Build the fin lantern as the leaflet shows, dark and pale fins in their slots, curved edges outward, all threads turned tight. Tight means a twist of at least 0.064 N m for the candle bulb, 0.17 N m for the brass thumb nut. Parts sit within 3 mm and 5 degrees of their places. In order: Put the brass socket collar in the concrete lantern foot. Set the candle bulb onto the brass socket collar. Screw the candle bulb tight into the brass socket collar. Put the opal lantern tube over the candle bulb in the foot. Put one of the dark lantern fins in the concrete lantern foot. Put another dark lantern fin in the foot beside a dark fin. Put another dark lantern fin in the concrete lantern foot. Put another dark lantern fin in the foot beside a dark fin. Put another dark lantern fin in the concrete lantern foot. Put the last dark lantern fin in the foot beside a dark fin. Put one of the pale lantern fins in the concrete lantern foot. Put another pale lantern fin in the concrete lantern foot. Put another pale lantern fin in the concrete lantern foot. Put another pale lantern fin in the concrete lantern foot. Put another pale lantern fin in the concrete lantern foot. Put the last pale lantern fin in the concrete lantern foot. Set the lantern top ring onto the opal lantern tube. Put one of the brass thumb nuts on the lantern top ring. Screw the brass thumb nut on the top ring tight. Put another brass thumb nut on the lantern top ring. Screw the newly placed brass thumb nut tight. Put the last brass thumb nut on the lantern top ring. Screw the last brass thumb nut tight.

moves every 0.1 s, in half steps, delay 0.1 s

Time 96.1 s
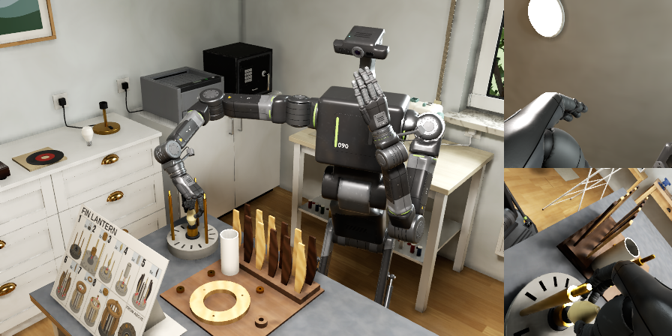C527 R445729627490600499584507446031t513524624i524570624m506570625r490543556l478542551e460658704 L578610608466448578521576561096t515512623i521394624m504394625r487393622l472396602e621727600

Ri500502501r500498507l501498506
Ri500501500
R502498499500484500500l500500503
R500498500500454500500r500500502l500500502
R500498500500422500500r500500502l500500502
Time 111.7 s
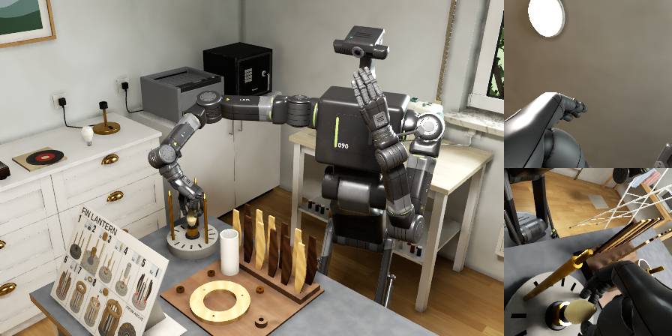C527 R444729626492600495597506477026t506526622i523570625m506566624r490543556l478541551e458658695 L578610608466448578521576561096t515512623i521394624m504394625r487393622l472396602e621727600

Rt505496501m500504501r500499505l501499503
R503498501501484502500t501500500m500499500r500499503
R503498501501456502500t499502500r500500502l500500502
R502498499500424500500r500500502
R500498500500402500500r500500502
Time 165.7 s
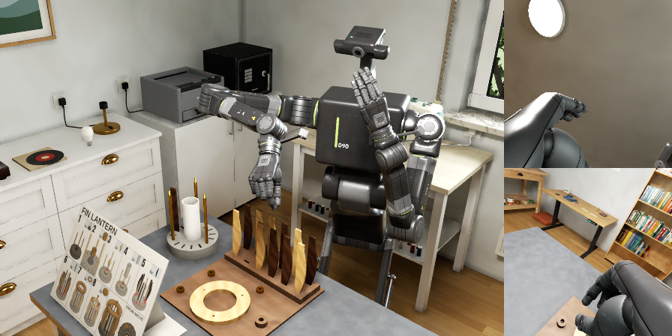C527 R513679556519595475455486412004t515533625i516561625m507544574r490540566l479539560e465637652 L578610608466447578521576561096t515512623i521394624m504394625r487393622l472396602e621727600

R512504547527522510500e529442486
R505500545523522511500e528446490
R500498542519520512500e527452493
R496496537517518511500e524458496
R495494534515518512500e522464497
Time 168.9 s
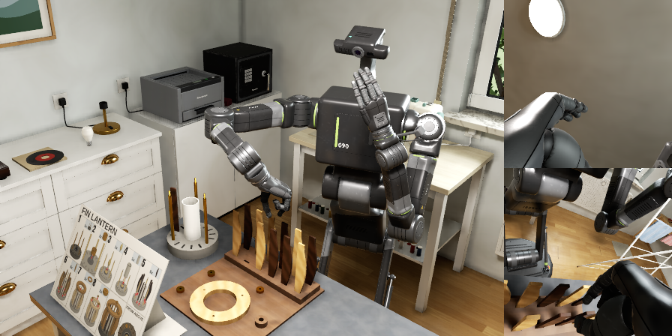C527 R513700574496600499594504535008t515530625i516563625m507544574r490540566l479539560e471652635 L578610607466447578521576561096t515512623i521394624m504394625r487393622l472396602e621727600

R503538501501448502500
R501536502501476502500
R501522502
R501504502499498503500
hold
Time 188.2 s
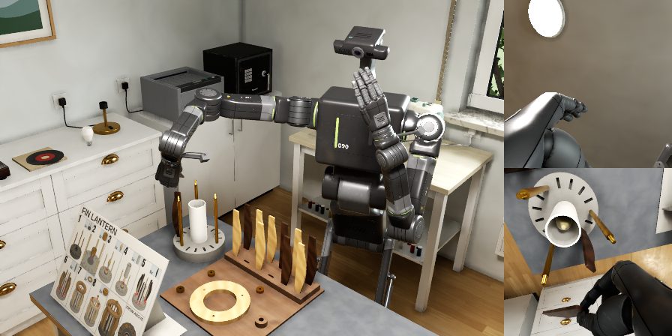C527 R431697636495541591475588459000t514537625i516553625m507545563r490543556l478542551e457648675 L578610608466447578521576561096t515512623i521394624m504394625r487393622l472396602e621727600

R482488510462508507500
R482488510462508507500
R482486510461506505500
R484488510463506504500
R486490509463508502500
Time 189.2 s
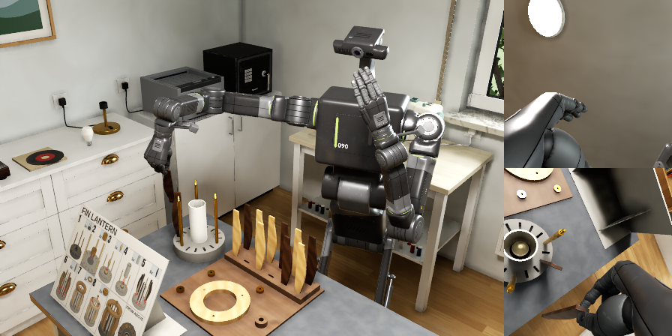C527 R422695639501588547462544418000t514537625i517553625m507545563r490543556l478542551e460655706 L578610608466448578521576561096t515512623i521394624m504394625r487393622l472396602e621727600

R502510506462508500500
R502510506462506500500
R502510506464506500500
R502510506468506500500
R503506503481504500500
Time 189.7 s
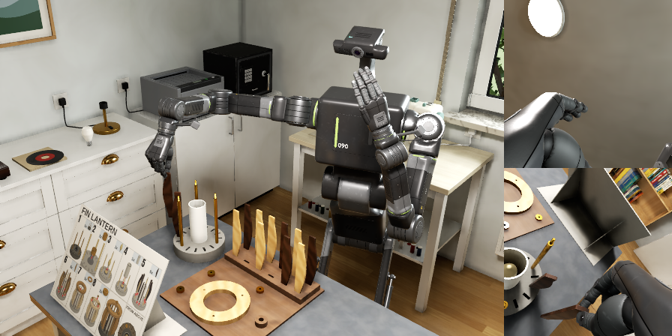C527 R422699639502599516457515411000t514537625i517553625m507545563r490543556l478542551e466662720 L578610608466448578521576561096t515512623i521394624m504394625r487393622l472396602e621727600

hold
hold
hold
R503498497500504500500
R515500488500514500500
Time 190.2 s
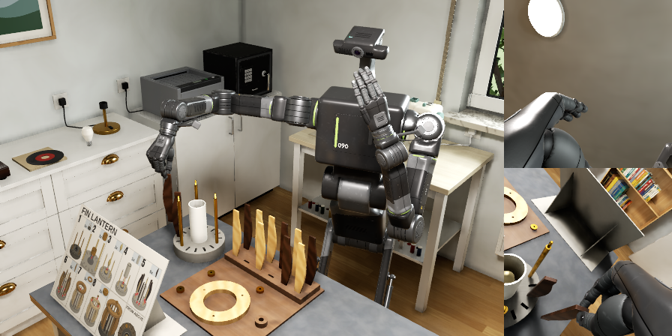C527 R422700639502600507455508411000t514537625i517553625m507545563r490543556l478542551e469663724 L578610608466448578521576561096t515512623i521394624m504394625r487393622l472396602e621727600

R530504481502526499500
R540506476504534501500
R540506476506536500500
R535510478504530501500
R530514481502520499500
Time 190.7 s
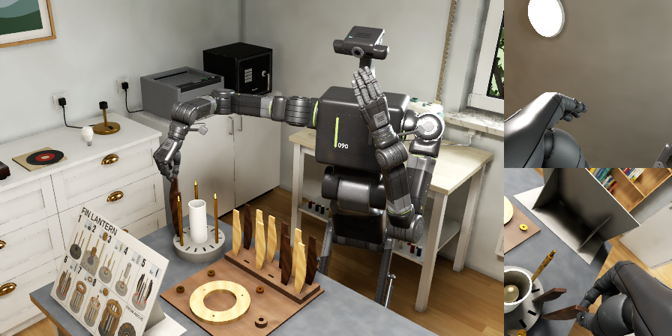C527 R430701635504600509434510425000t514537625i517553625m507545563r490543556l478542551e467662722 L578610608466448578521576561096t515512623i521394624m504394625r487393622l472396602e621727600

R523520486502510499500
R516520490
R509512495
hold
Rt501509497i501490496
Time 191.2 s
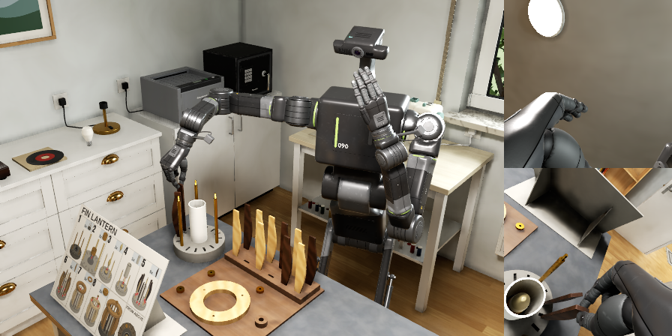C527 R434706632505599510430510430000t514537625i517553625m507545563r490543556l478542551e467661721 L578610608466448578521576561096t515512623i521394624m504394625r487393622l472396602e621727600

hold
hold
R502498493
R504498488
R504498488
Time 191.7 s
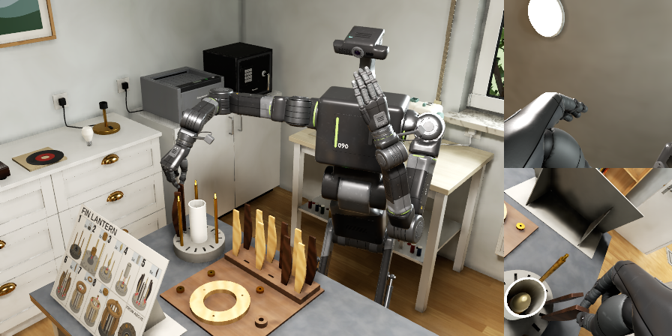C527 R434706632505599509430510430000t514536625i517552624m507545563r490543556l478542551e467661721 L578610608466448578521576561096t515512623i521394624m504394625r487393622l472396602e621727600

hold
R501498497
hold
hold
R501500497
R503504497
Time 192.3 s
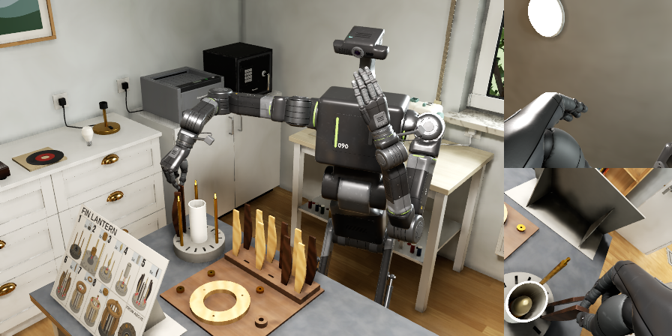C527 R434706631505599510430510430000t514536625i517552624m507545563r490543556l478542551e466661720 L578610608466448578521576561096t515512623i521394624m504394625r487393622l472396602e621727600

R503506497
R504506499
R502502499
hold
hold
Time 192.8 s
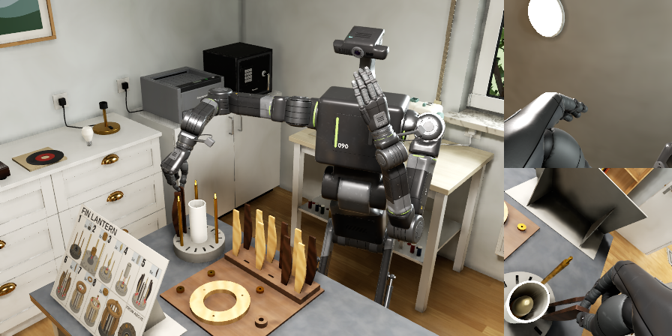C527 R434707631505599510430511430000t514536625i517552624m507545563r490543556l478542551e466661720 L578610608466448578521576561096t515512623i521394624m504394625r487393622l472396602e621727600

R501504504
R500510506
R500514506
R501512504
hold
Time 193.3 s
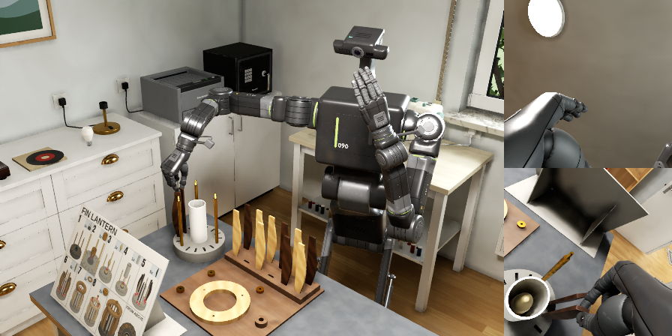C527 R434710632505599510430510430000t514536625i517552624m507545563r490543556l478542551e467661721 L578610608466448578521576561096t515512623i521394624m504394625r487393622l472396602e621727600

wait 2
Rt501507498i501493497
Rt500502499i500497499
Rt500499500i500501500
Rt500499500i500502500
Rt500499500i500502500
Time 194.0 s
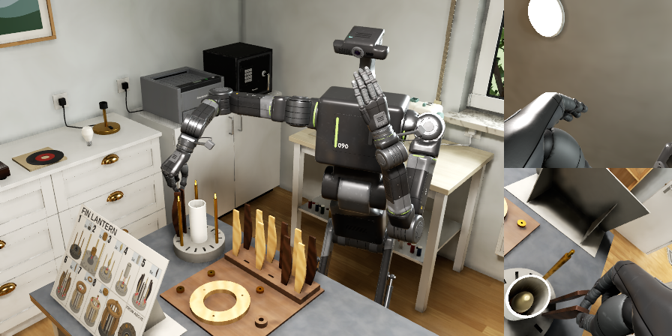C527 R434710632505599510430510430000t514535625i517553624m507545563r490543556l478542551e467661721 L578610608466448578521576561096t515512623i521394624m504394625r487393622l472396602e621727600

Rt500498500i499503500
Rt500497500i499503500
Rm500500502r500499501l500499501
Rt501499500i500503501m500500504r500499502
Ri499503501m500499504r500498506l500499504
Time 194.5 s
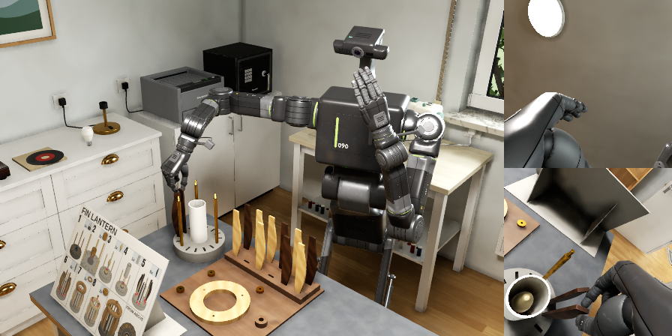C527 R434710632505599510430510430004t514532625i516557624m507545563r490543556l478541551e467661721 L578610608466448578521576561096t515512623i521394624m504394625r487393622l472396602e621727600

Rm500499507r500499504
Rt501501499i500502500r500499507l501499506
R504498501i500501500m499501504l500500503
Ri500501500m499500502r500499504l500500503
Rm500500502l500500502
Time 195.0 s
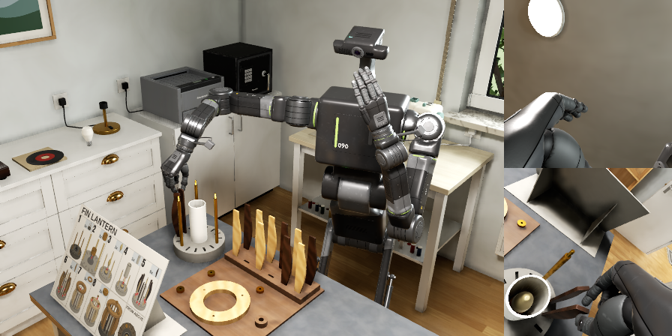C527 R434710632505599510430510430004t515533624i516560625m507544571r490541564l478540557e467661721 L578610608466448578521576561096t515512623i521394624m504394625r487393622l472396602e621727600

Rm500500502r500500501
Rm500500502
hold
Rl501499501
R502488499500502500500
R503464497497502499500e502510499
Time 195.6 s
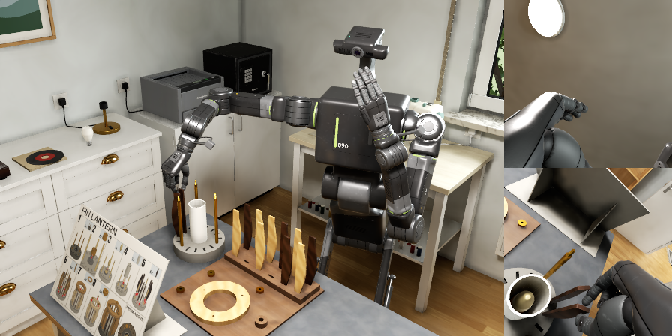C527 R434710632505599510430511430004t515533624i516561625m506544574r490540566l479539559e467661722 L578610608466448578521576561096t515512623i521394624m504394625r487393622l472396602e621727600

R503436497496502501500
R503416497495502504500
R502408499495500504500
R504406499493500504500
R502414499494500506500
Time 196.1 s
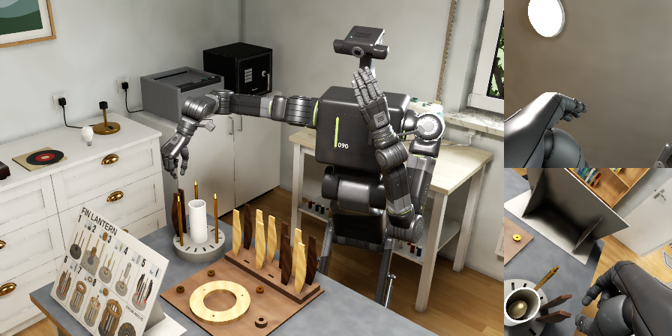C527 R434692632503600505429506430004t515533624i516561625m506544574r490540566l479539560e467662721 L578610608466448578521576561096t515512623i521394624m504394625r487393622l472396602e621727600

R502432499494500506500
R502456499
R502478499498500501500
hold
hold
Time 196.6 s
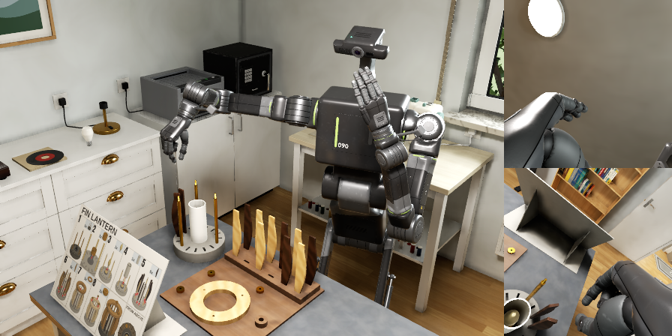C527 R434680632500600501428501430004t515533624i516561625m506544574r490540566l479539560e466661720 L578610608466448578521576561096t515512623i521394624m504394625r487393622l472396602e621727600

R503498497
R502496495501498502500
R502494489499496504500
R501492478497492510500
R500488464497488516500
R499484454495482521500
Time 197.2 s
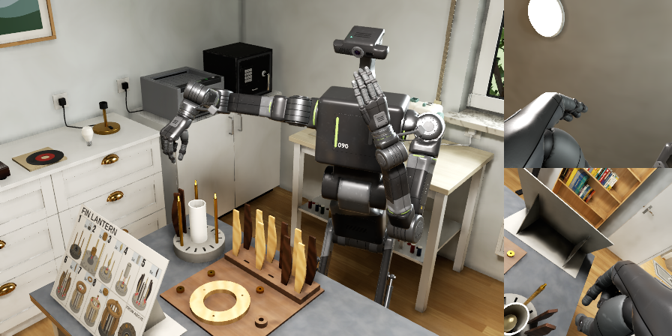C527 R434679629496600500431497428004t515533624i516561625m506544574r490540566l479539560e466661719 L578610608466448578521576561096t515512623i521394624m504394625r487393622l472396602e621727600

R503478440495476527500
R506472430492472532500
R512466418492468537500
R519460407490460544500
R530454397488454551500
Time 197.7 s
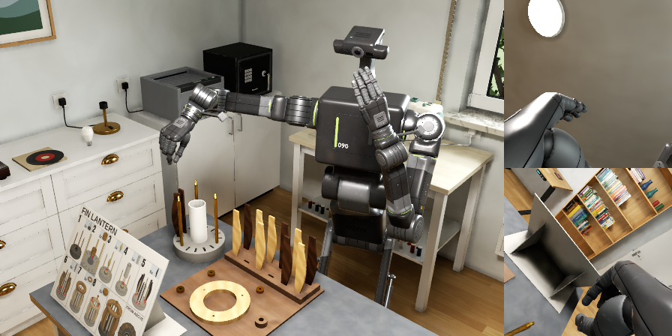C527 R434673612471595490454477414004t515533624i516561625m506544574r490540566l479539560e463657713 L578610608466448578521576561096t515512623i521394624m504394625r487393622l472396602e621727600

R543446390485450556500
R558440385485446560500
R575432381484440569500e489478449
R596428385481436574500e490474446
R618424389479432581500e491476444
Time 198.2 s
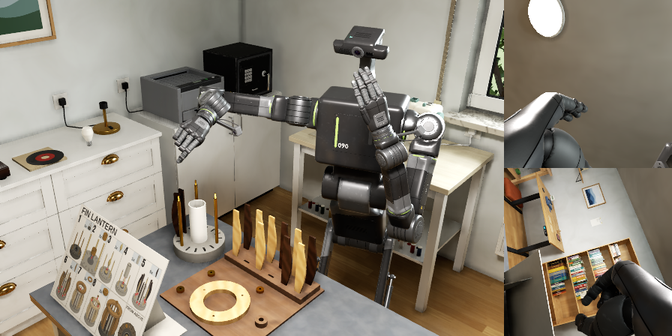C527 R449655579437561452524457413004t515533624i516561625m506544574r490540566l479539560e458651697 L578610608466448578521576561096t515512623i521394624m504394625r487393622l472396602e621727600

R643428398477428586500e494476439
R666436411474426591500e495480436
R690442430469422595500e499476435
R706460452466418598500
R717478478464414603500
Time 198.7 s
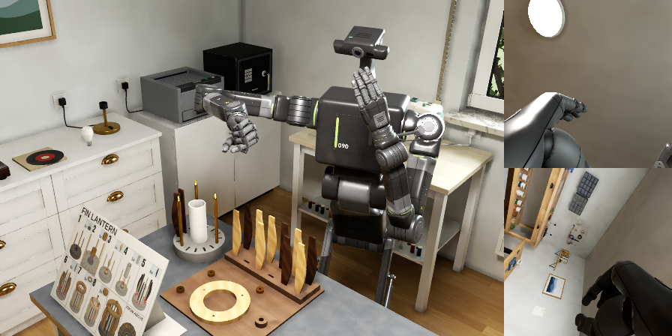C527 R487639557454504411588486454004t515533624i516561625m506544574r490540566l479539560e457646684 L578610608466448578521576561096t515512623i521394624m504394625r487393622l472396602e621727600

R718502505460414605500
R712522531455412609500
R691546551452414605500
R661564563449414604500e518480435
R624580565449418602500e519486438
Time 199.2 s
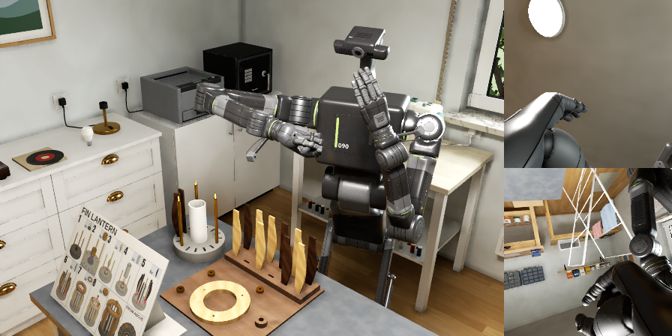C527 R546644565553466422568572514004t515533624i516561625m506544574r490540566l479539560e461639663 L578610608466447578521576561096t515512623i521394624m504394625r487393622l472396602e621727600

R586588559450424600500e519486445
R553590549450430595500e520486449
R523586536453434590500e522484452
R500584523457438589500e523480456
R480576509462442585500e524480458
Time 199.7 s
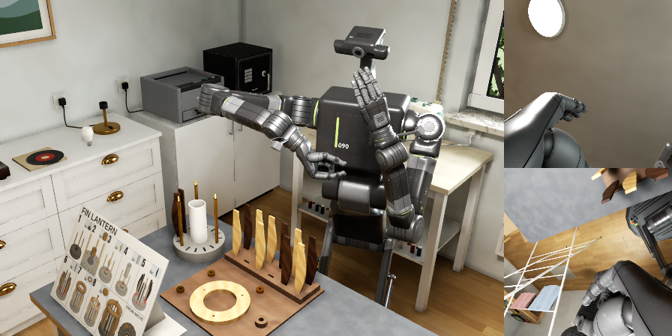C527 R560666578597505475494600495004t515533624i516561625m506544574r490540566l479539560e465637653 L578610608466447578521576561096t515512623i521394624m504394625r487393622l472396602e621727600

R463566496465448584500e523480462
R451554487469452581500e524484464
R442540480472458577500e522488467
R440526474475462574500e521486469
R439514470479468569500e522486471
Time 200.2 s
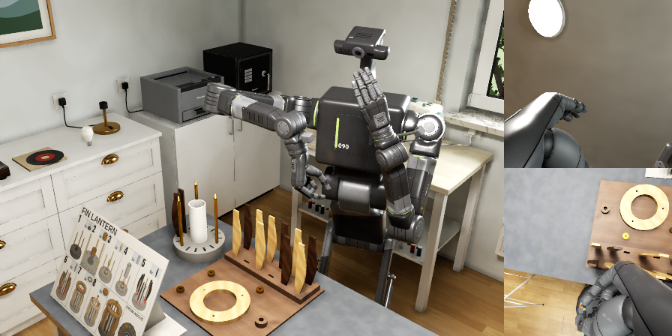C527 R545684576570571506440563451004t515533624i516561625m506544574r490540566l479539560e471633642 L578610608466448578521576561096t515512623i521394624m504394625r487393622l472396602e621727600

R438504468482474565500e523486473
R443494471485478560500e520486478
R450486473485482556500e520488478
R455482475487486549500e517492481
R462480477491490541500e514494485
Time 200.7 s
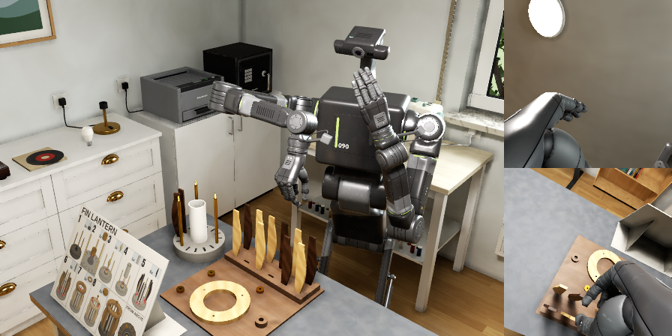C527 R530685569529596505430525433004t515533624i516561625m506544574r490540566l479539560e475630638 L578610608466447578521576561096t515512623i521394624m504394625r487393622l472396602e621727600

R468478481493492534500e513494487
R476480485493494530500e511496488
R482482489495496523500e508496491
R489488493497498516500e506496494
R495492498499498509500e503500497
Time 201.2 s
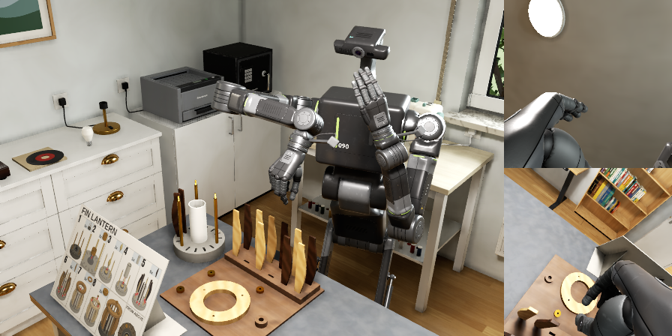C527 R522680564503600501430502428004t515533624i516561625m506544574r490540566l479539560e478629634 L578610608466447578521576561096t515512623i521394624m504394625r487393622l472396602e621727600

hold
hold
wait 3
R501498504
R502498506
hold
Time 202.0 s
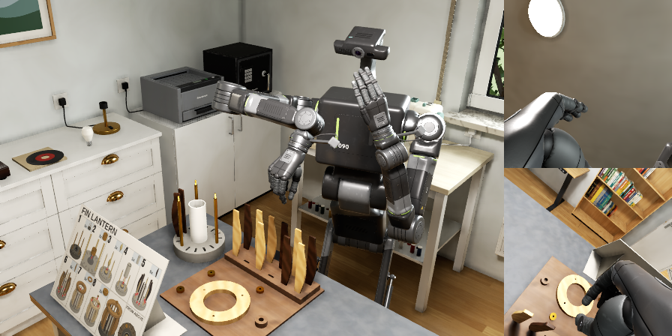C527 R521680564500600500431500428004t515533624i516561625m506544574r490540566l479539560e478629634 L578610608466447578521576561096t515512623i521394624m504394625r487393622l472396602e621727600

hold
hold
R503500501498500501500
R504510501t500498500i500502500
R507542502497502503500
R510578503497502503500t500497500i499503500
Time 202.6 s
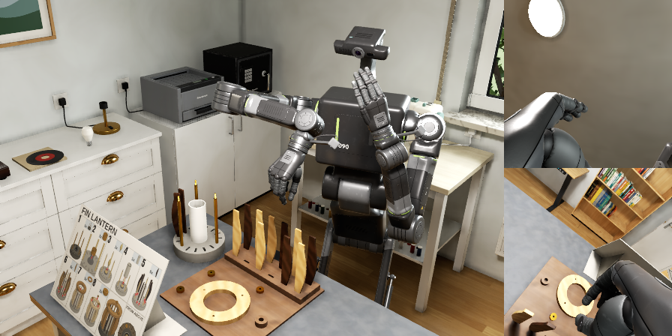C527 R521682564500600499430499428005t515532624i516561625m506544574r490540566l479539560e478629634 L578610608466447578521576561096t515512623i521394624m504394625r487393622l472396602e621727600

R510600505495502504500
R508602506
R508586504497500503500
R505562502
R503532501
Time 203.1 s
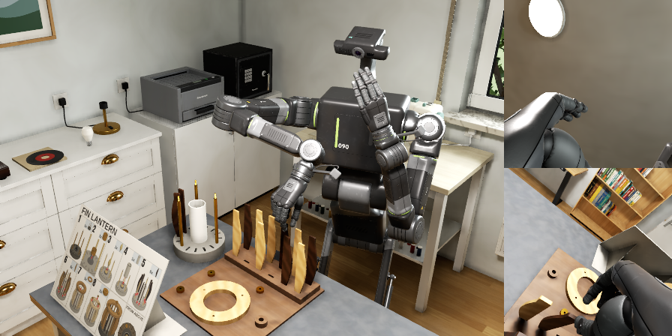C527 R523705565497600497430495429009t515530624i515563625m506544574r490540566l479539560e478640629 L578610607466447578521576561096t515512623i521394624m504394625r487393622l472396602e621727600

hold
R501498502
hold
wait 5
R496510499501498497500
R491524499502496495500
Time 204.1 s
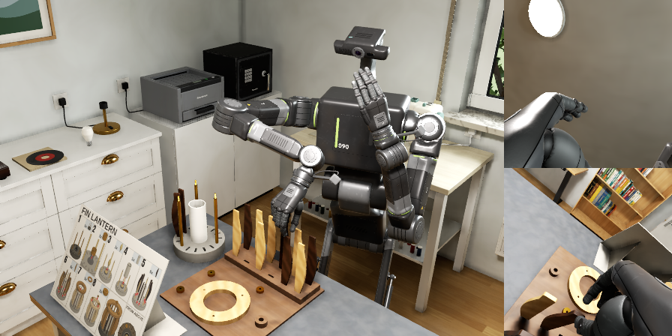C527 R523708565497600496430495429009t515530624i515563625m506544574r490540566l479539560e478642628 L578610608466447578521576561096t515512623i521394624m504394625r487393622l472396602e621727600

R492530501502496495500
R498526501
R501516502
hold
hold
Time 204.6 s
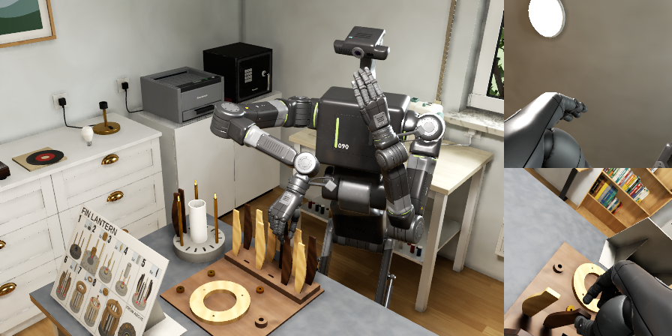C527 R521714564500600498431498427009t515530624i515563625m506544574r490540566l479539560e477646629 L578610608466447578521576561096t515512623i521394624m504394625r487393622l472396602e621727600

Rt500502500i500497500
Rt500504500i501495500
hold
Rt500504500i501495500
Rt500503500i500495500
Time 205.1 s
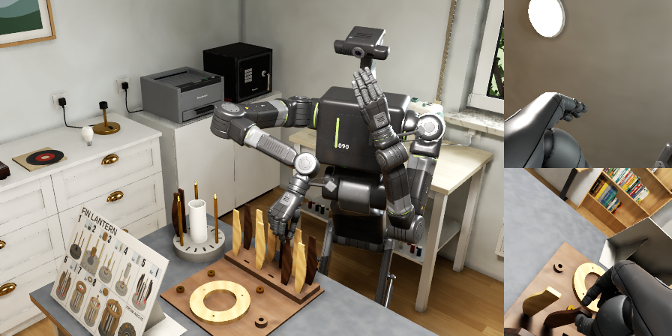C527 R521714565500600498431498427004t515533624i516559625m506544574r490540566l479539560e477646629 L578610608466447578521576561096t515512623i521394624m504394625r487393622l472396602e621727600

Rt500503500i500495500
Rt500503500i500495500
Rt500503501i501495500
Rt500501500i501497499
R503498501t500506498i501493497m500500498r500500498l500501498
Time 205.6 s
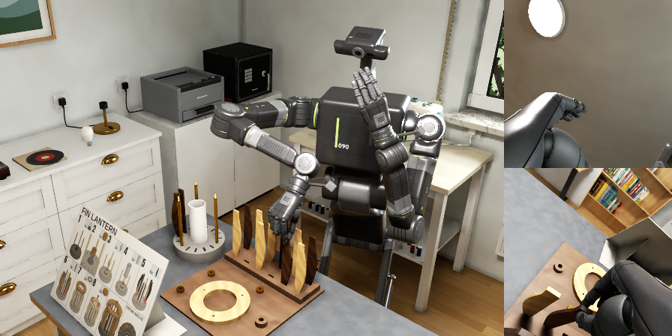C527 R521714565500600498431498427000t515536625i516554626m506544574r490540566l479539560e477646629 L578610608466447578521576561096t515512623i521394624m504394625r487393622l472396602e621727600

R503494501t501510496i501491496m500500497r500500497l500500497
R503480501t501512496i501494497m500500497l501500497
R503464501t501517496i501491497m500500497r500500497l501500497
R503458503t501516496m500500497r500500497
R503462503m500500497l500500498
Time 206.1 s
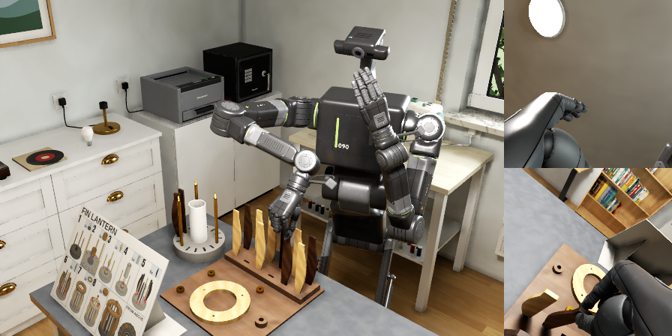C527 R521711564500600498431498427000t515534625i517550625m506544571r490540563l479539557e477644629 L578610607466447578521576561096t515512623i521394624m504394625r487393622l472396602e621727600

R501476502t502514496i502489496m500500497r500500497l500500498
hold
Rm500500497r500500497l500501498
hold
Rm500500497r499501498l500501498
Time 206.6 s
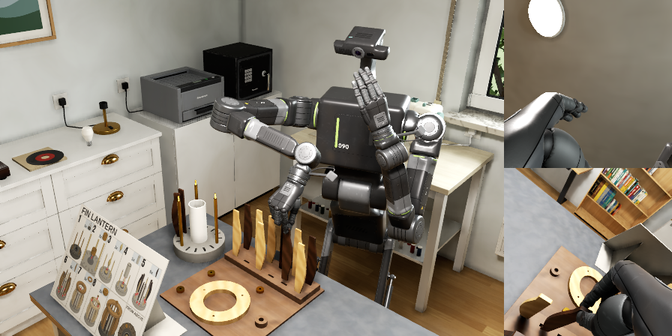C527 R521706565500600498431498427000t514537625i517553626m506544567r491540559l479540553e477642630 L578610608466447578521576561096t515512623i521394624m504394625r487393622l472396602e621727600

R505490515
R512480540
R496476563t503513496m500501498r500501499l500501499
R459482578e455486571
R429488584
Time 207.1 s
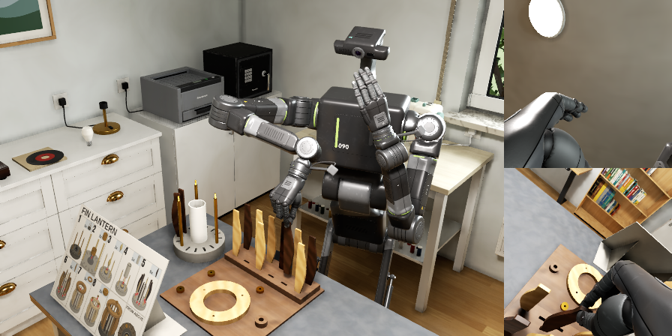C527 R522703571500600497431498427000t514537625i517553626m506544564r490541557l478541551e474640634 L578610607466447578521576561096t515512623i521394624m504394625r487393622l472396602e621727600

R417492586r500502499
R417492584
R417492584
R420490582
R420492582
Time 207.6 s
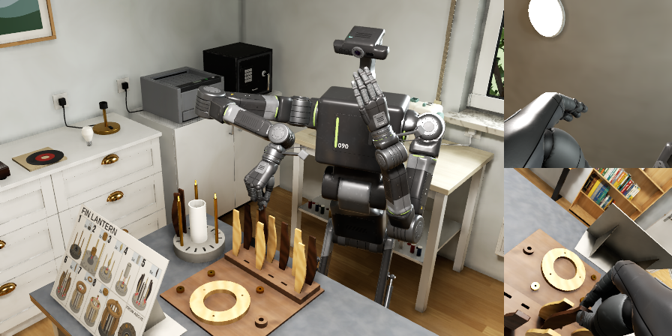C527 R502701592500600497431498427000t515537625i517553626m506545562r490543556l478542551e460642663 L578610608466448578521576561096t515512623i521394624m504394625r487393622l472396602e621727600

R422492580
R420492580
R427492576500516500500
R441492569500544500500
R464494550500572500500
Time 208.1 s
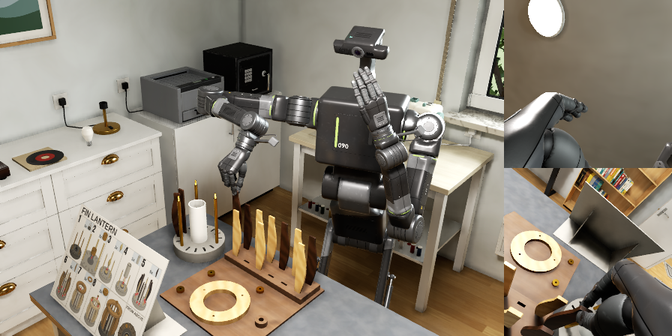C527 R479700615500600497426498433000t515537625i517553626m506545562r490543556l478542551e459654703 L578610608466448578521576561096t515512623i521394624m504394625r487393622l472396602e621727600

R488496527503592501500e487466431
R504498511503604501500e484450387
R509496508503610501500e492444380
R511498509503608501500e505438391
R508498512503610501500t504514496e515428408
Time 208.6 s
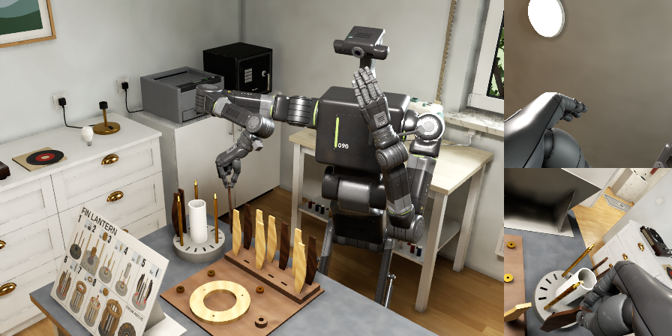C527 R477699621499600498400499499000t515537625i517553626m506545562r490543556l478542551e457647686 L578610608466447578521576561096t515512623i521394624m504394625r487393622l472396602e621727600

R508496512503610501500e521430425
R509494514503610501500e517454445
R510494511501610502500e508484463
R510496511501608502500e504496480
R508498512502608499500
